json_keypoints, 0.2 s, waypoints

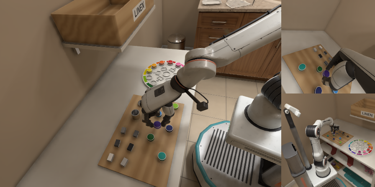R 459 368 892, 0 3 -100, 84 54 2, 15, tips 21 41 177, 22 89 178, 9 64 89, -15 60 80, -31 60 72. Camera 282 663 1438, 43 -54 -72, -85 -52 -11
{"arm": {"points": [459.2, 365.0, 1011.9, 444.7, 359.1, 891.7, 473.9, 377.7, 892.2], "thumb": [21.3, 40.6, 176.8], "index": [22.3, 88.8, 178.0], "middle": [9.4, 64.3, 88.6], "ring": [-14.6, 60.1, 79.8], "little": [-31.4, 59.6, 72.1]}}

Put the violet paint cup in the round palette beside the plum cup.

{"arm": {"points": [463.1, 313.4, 1013.2, 454.5, 309.8, 893.2, 471.4, 320.4, 893.3], "thumb": [22.3, 50.7, 174.4], "index": [23.6, 78.6, 175.1], "middle": [9.3, 63.5, 89.2], "ring": [-14.3, 58.9, 80.1], "little": [-30.8, 59.6, 71.9]}}
